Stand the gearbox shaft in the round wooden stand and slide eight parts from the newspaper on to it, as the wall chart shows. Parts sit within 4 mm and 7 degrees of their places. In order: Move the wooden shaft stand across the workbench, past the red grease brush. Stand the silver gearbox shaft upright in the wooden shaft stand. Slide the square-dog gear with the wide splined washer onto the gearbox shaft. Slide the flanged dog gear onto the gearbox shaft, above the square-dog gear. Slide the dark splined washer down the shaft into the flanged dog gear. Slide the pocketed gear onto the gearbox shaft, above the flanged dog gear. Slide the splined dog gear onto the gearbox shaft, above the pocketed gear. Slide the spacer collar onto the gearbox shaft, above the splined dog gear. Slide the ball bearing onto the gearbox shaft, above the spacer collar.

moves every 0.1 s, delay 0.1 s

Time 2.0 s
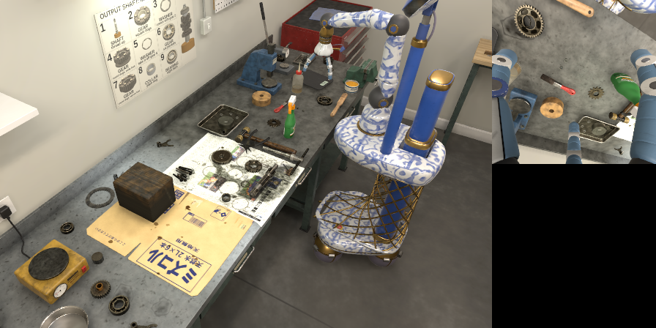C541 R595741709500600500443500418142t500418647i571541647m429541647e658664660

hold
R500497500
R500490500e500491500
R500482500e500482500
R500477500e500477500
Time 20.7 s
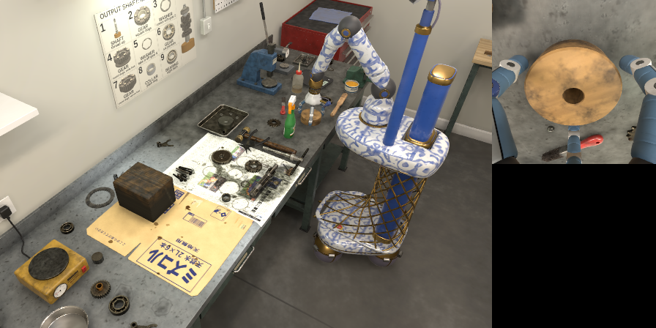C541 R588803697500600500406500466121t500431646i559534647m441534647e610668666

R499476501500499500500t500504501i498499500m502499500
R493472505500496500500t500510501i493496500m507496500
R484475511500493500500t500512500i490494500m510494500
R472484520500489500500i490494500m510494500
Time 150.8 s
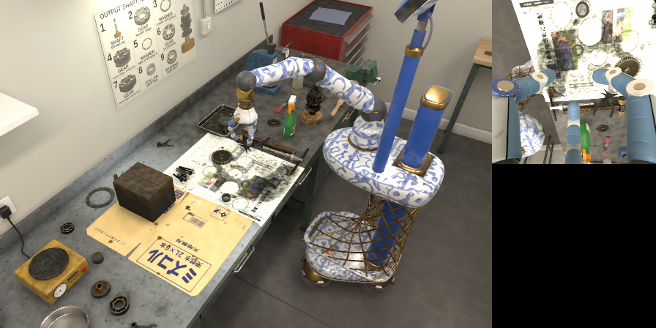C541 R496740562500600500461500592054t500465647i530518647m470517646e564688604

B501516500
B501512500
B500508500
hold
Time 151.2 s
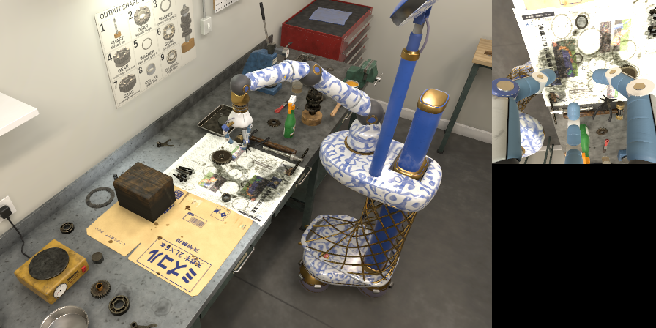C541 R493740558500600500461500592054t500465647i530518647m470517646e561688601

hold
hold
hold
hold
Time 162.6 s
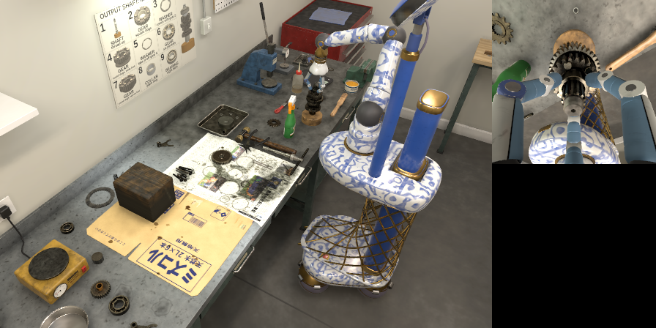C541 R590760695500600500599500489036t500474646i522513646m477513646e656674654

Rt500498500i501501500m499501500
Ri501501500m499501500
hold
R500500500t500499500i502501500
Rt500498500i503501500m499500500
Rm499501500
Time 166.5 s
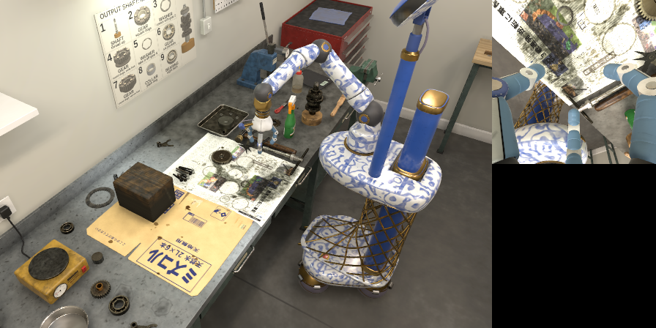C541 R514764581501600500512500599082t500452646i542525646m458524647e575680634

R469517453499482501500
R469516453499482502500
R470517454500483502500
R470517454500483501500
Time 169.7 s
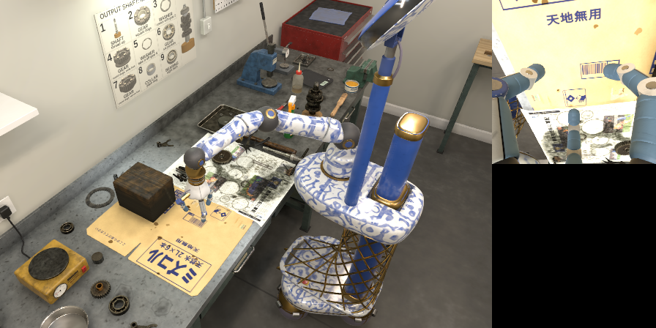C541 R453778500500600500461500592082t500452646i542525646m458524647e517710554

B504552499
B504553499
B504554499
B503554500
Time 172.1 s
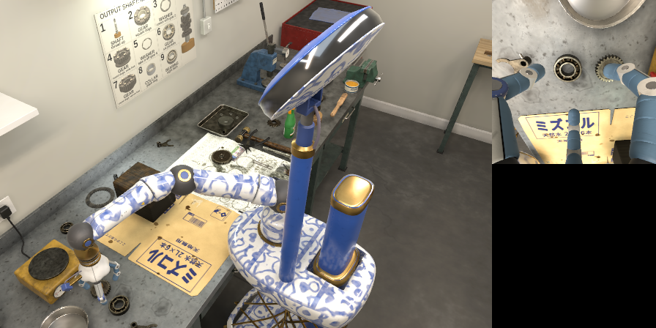C541 R386778419500600500462500592082t500452646i542525646m458524647e448710471

B500505500
hold
hold
hold
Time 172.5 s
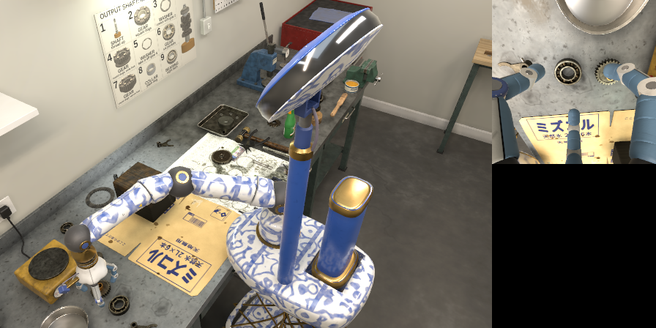C541 R385778418500600500462500592082t500452646i542525646m458524647e447710470

hold
hold
hold
R505509503
R511519507
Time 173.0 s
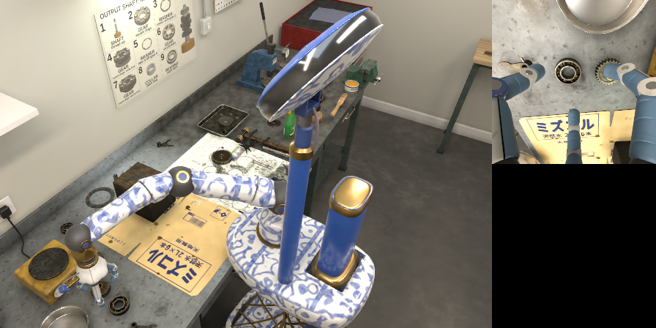C541 R385778418500600500462500592082t500452646i542525646m458524647e447710471

R514528510
R514533509500501500500
R512531507
R509523506
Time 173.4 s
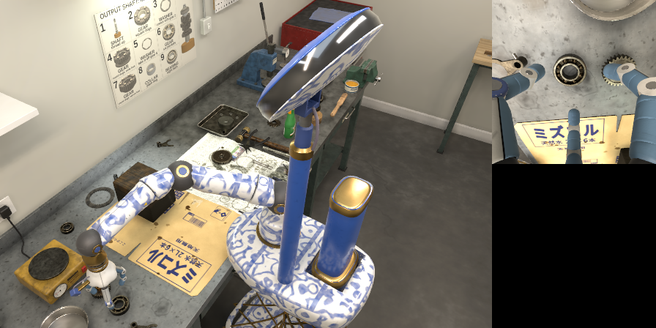C541 R391791422500600500462500593082t500452646i542525646m458524647e447712479

R506512504
hold
R500500500
hold
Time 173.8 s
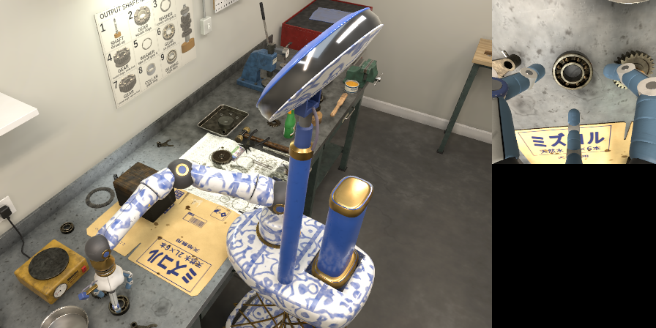C541 R393795423500600500462500593082t500452646i542525646m458524647e447712481

R500502500
R500511499
R500521499t500503500i498498500m502499500
R500525499t500505500i496497500m504498500
R501522500i496497500
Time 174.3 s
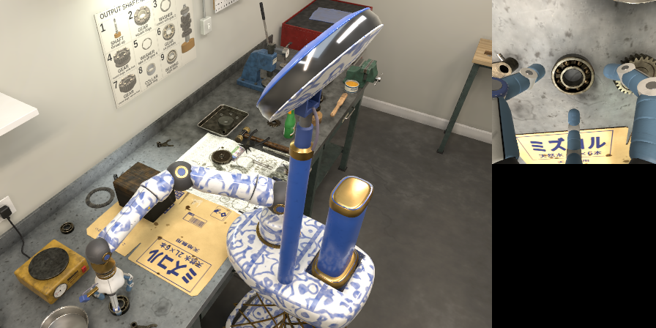C541 R392801423500600500462500593079t500453646i542524646m458524647e446716480

R501513500t500502500i498499500
Rt500506499i492496499m508495499
R500500500t500502500i498499500m502499500
Rt500506500i493496499m507496499
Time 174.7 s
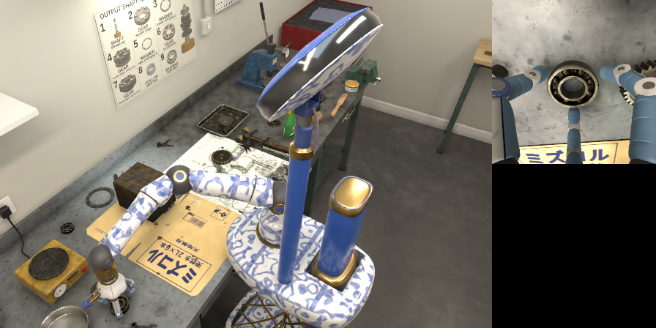C541 R393806423500600500462500593067t500458646i536520646m464521646e445718480

Rt500510498i488493497m512493497
Rt500513497i484491496m517490495
Ri486492496
Rm515491496
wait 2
R501484501
R503469504500502500500
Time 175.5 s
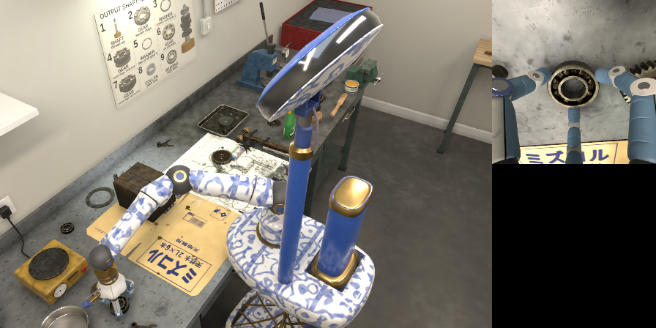C541 R393806423500600500462500593062t500461646i533519646m466520646e445718480

R509460513500505500500
R516461523500508501500
R523469535501513501500
R529478543501516501500
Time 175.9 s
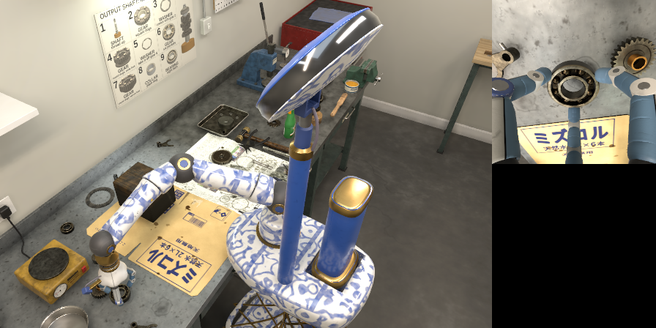C541 R396792428499600500468499595062t500460646i533519646m466520646e449707486

R531483547501517501500
R532484547501517501500
R532484547501517501500
R532484547501517501500
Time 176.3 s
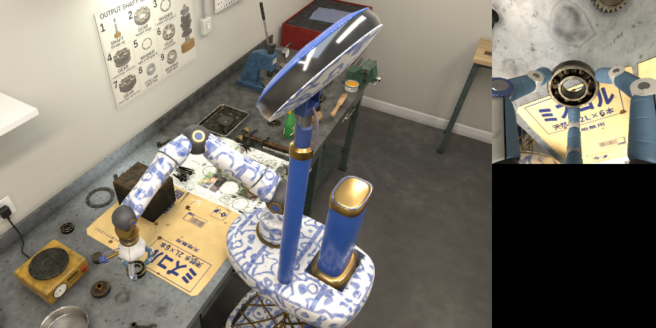C541 R410783448496600502495498600062t500460646i533519646m466520646e464688506

R532484547501517500500
R531484547501517500500
R531484547501518501500
R531484547502518501500
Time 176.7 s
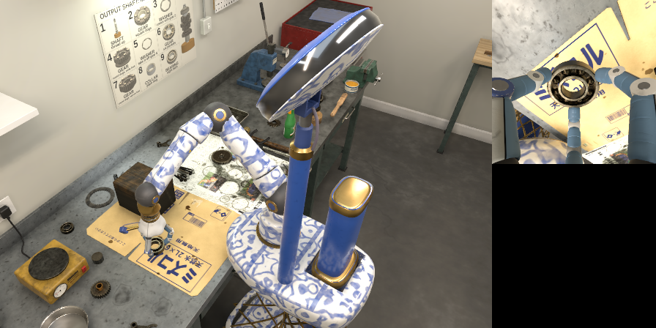C541 R422778465494600504516497599062t500460646i533519646m466520646e477678514

R532484547502517501500
R531484547501517501500i486493497m514490496
R531484548501517501500
R531484547501517501500
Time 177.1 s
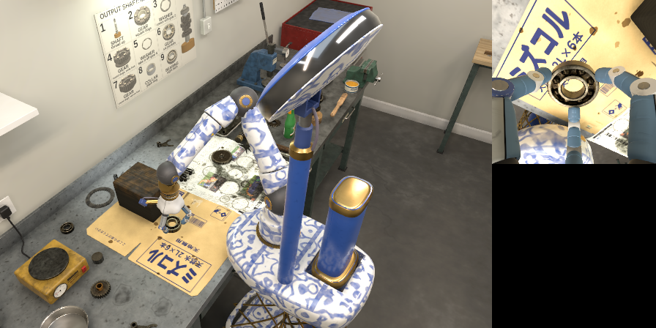C541 R435771485493600507541497591062t500460646i533519646m466520646e499667518

R531484547501517501500
R531484547501518501500
R531484548502518501500
R531484547502517501500
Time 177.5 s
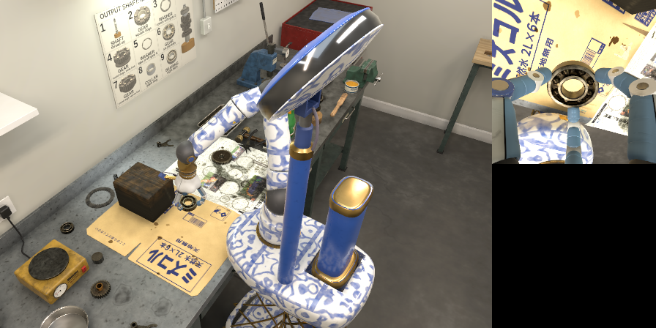C541 R448765504492599509562497578062t500460646i532519646m465519646e521661516

R531484547501517501500
R531483547501517501500e539503498
R530483547501517501500e536503496
R530483547502517501500e533504495
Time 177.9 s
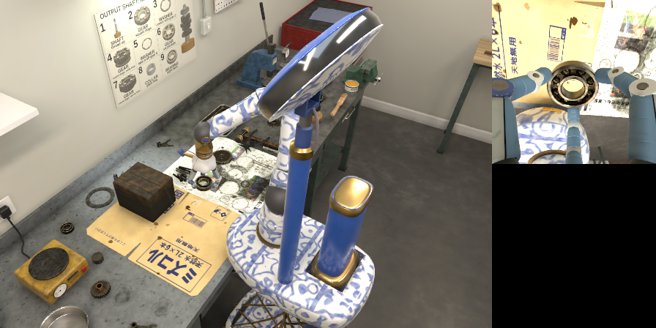C541 R463757526493599513582498558062t500460646i532519646m465519646e543661515

R531484547502517502500e530505495
R531484547502517502500e526505495
R530483547501518501500e521505495
R530483548501518501500e516504495
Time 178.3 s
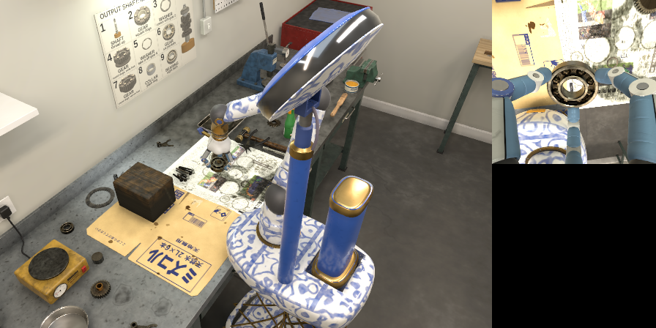C541 R475752543494599516592500539062t500460646i532519646m465519646e553663513

R530483548502517502500e513503495
R531483547502517502500e510502497
R530484547502517501500e506503499
R530485548502517501500t500512497i488492496m515492496e503503502
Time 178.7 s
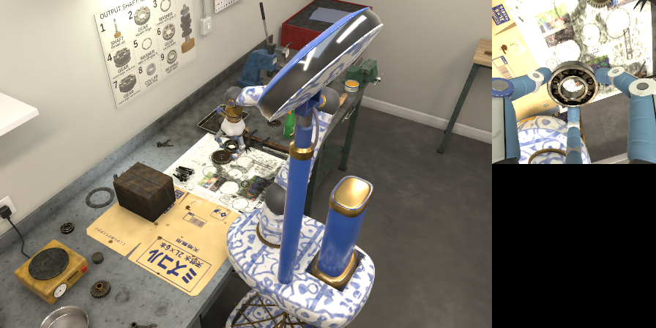C541 R489744565496598518599502511062t500460646i532519646m465519646e560665512

R530485548502517502500e502504505
R531486548502517503500e502505508
R531489548502517503500
R531492549502517503500
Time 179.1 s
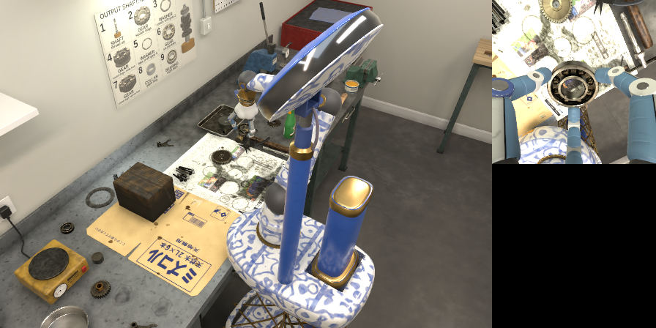C541 R501739582497598520599505490062t500460646i533519646m466520646e561667514

R531493549502517503500
R531495548502517503500
R526497541502514502500
R519499531502511502500
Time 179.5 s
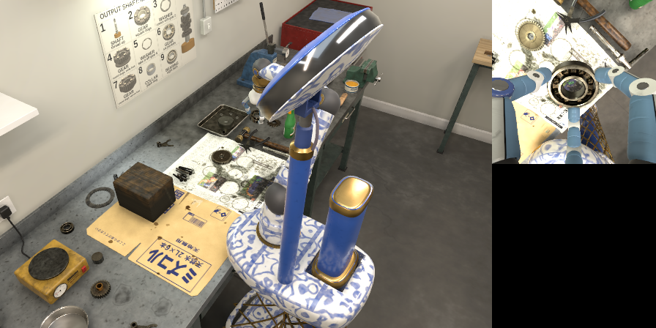C541 R514737602498597522594510466062t500461646i533519646m466520646e562672521

R510499517
R503499506501502500500
hold
hold
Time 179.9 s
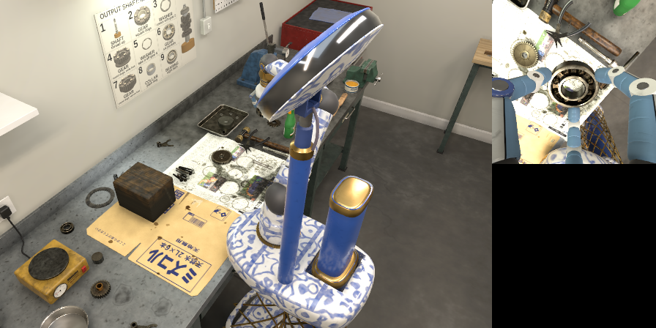C541 R520737611498597524589512457062t500461646i533519646m466520646e561674525

hold
B500497500
B499493500
B498488500
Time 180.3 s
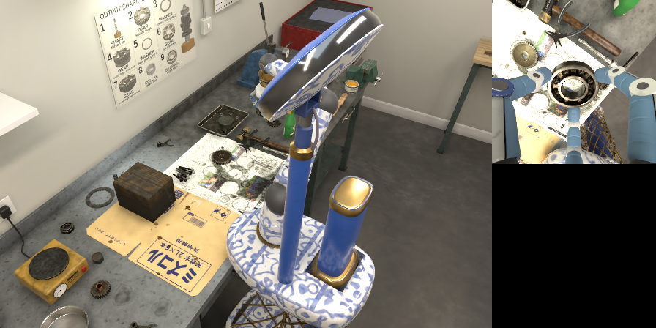C541 R520737611499597524589512457062t500461646i533519646m466520646e562674526

B497483500
B496478500
B496473500
B495469499
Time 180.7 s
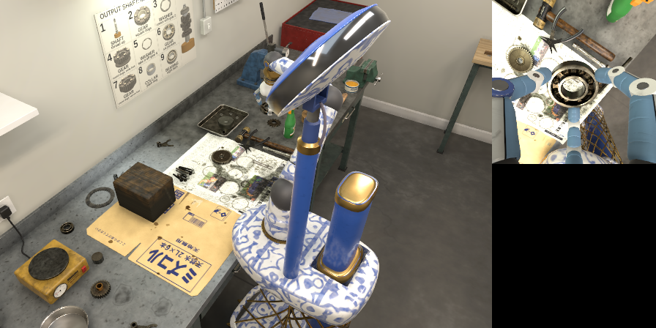C541 R526737617499597524589512457062t500461646i533519646m466520646e566674530

B494465499
B493462500
B493459500
B493456500
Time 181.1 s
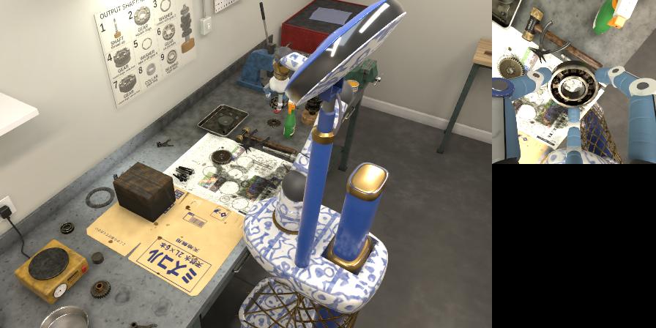C541 R537737627499597524589512457062t500461646i533519646m466520646e577674540

Ri487492496m514490496 B493454499
B493452499
B492451499
B492450500
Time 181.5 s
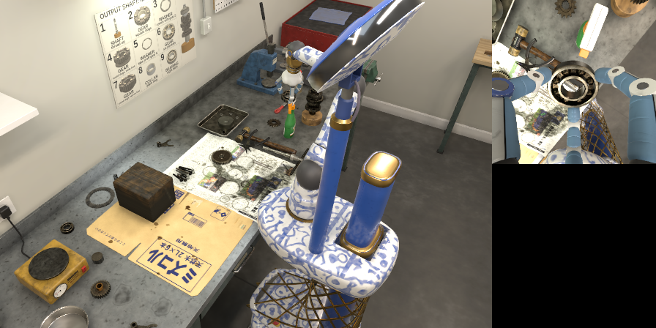C541 R551737642499597524589512457062t500460646i533519646m465519646e590674554

B492450500
B492450500
R500499500 B492451499
B492453499
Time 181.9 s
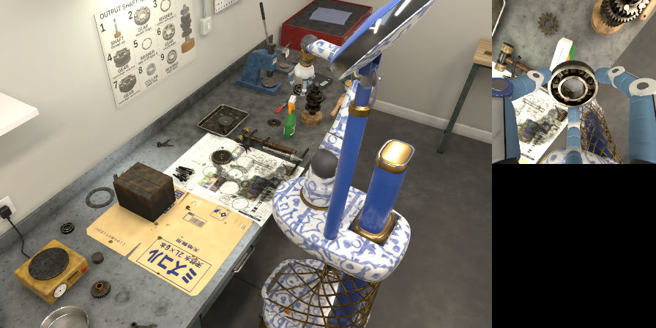C541 R566737657499597524589512457062t500460646i533519646m465519646e605674569

B492455500
B493458500
B494461500
B494464499
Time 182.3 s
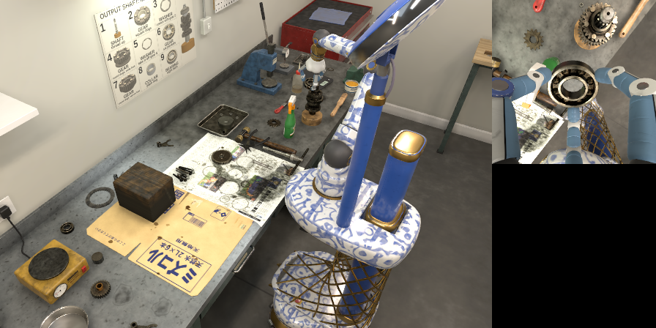C541 R581737672499597524589512456062t500460646i533519646m465519646e622674586

B495467500
B495472500
B496477500
B497481499
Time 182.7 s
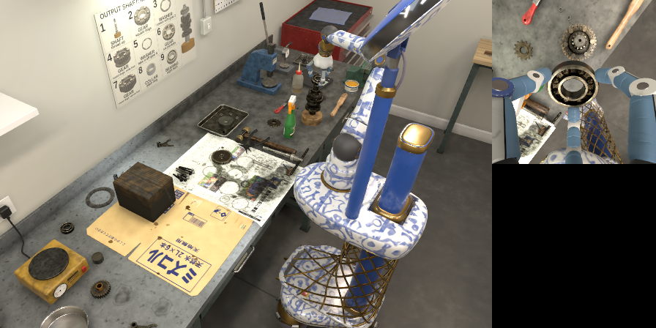C541 R590737680499597524589512456062t500460646i533519646m465519646e631674594

B498485500
B499491500
hold
hold
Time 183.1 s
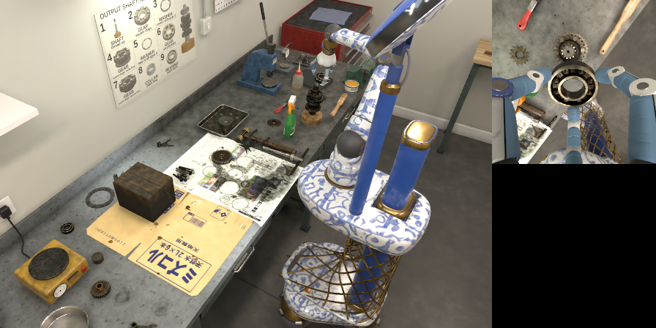C541 R593737683499597524589512456062t500460646i533519646m465519646e634674597

hold
hold
R498510498
R495520496
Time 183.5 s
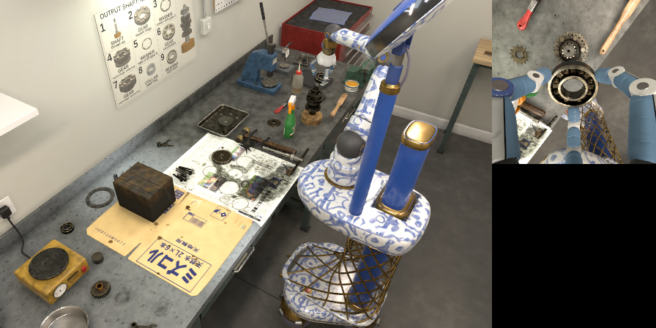C541 R593737683499597524589512456062t500460646i533519646m465519646e634674597

R495523495
R496519496
R498511497
R499504499
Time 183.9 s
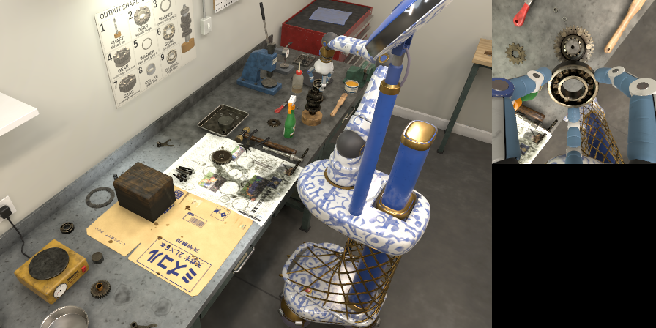C541 R591747681499597524589512456062t500460646i533519646m465519646e635675598

hold
hold
hold
R499495513
R499491527
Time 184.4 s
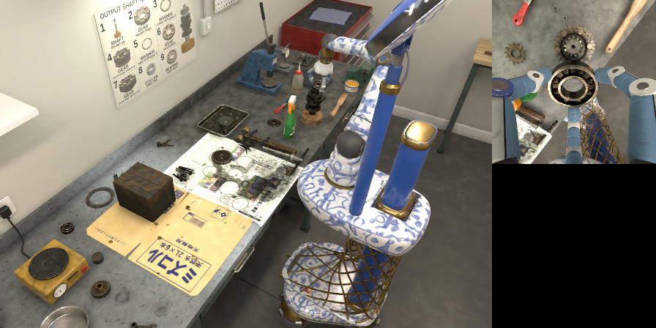C541 R591747681499597524589512456062t500460646i533519646m465519646e635676598

R498492531
R498496524
R499505511
R500512501
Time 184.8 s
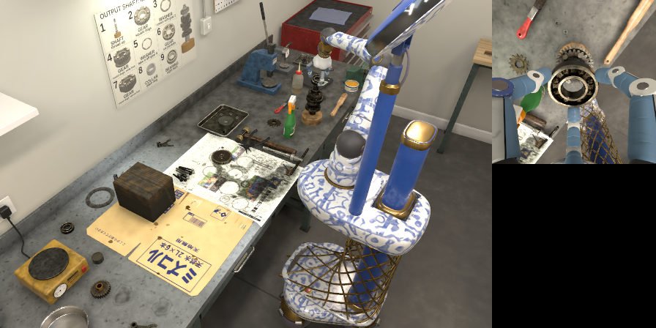C541 R590745693499597523589511456062t500460646i533519646m465519646e631681607

R501515500
R500512503499500500500
R499509504493499500500m515492496
R500507504487500500500
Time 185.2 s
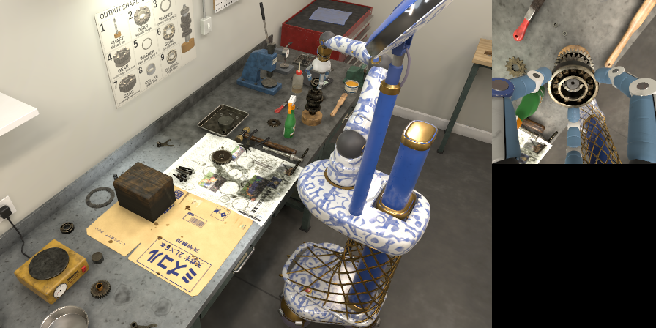C541 R590750693499597523589511456062t500460646i533519646m465519646e631683608

R500509504484500499500
R500510503485500499500
R500509501491500499500
R500506500
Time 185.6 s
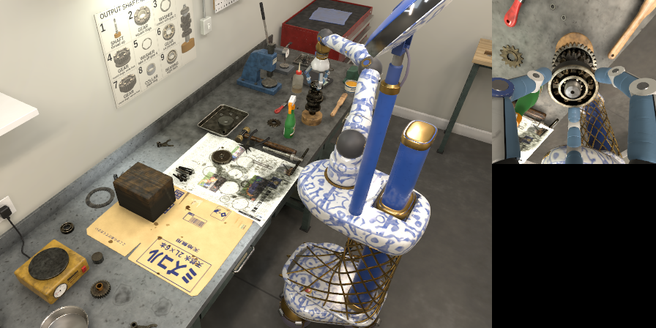C541 R590755695499600501589501455062t500461646i533519646m466520646e623694620

R500503499
R500500500500500500500
R500499500
hold
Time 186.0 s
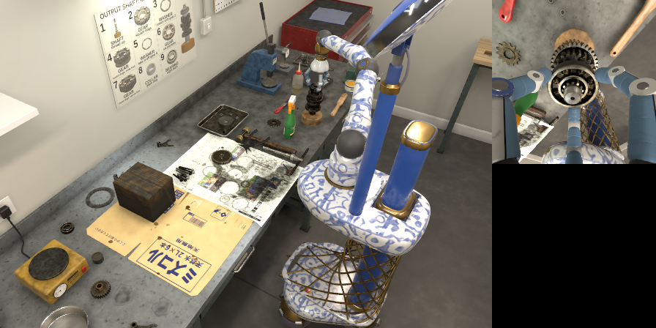C541 R590756695500600500589500455062t500460646i533519646m466520646e623694620

Rt500509498i490494497m511493497
R500499500t500503499i497498499m504498499
Rt500499500i501500500m499500500
Rt500499500i501501500m499501500
R500499499t500498500i501501500m498501500
Rt500498500i502501500m498501500
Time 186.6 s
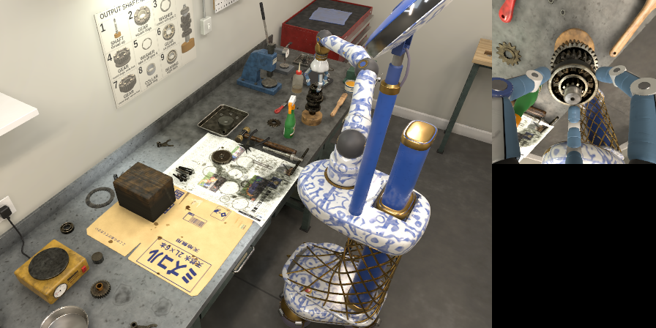C541 R590756695500600500589500455065t500459646i535519646m465521646e623694620

Rt500497500i502501500m498501500
Rt500499500
Rt500499500i502502500
Ri502502500m499501500
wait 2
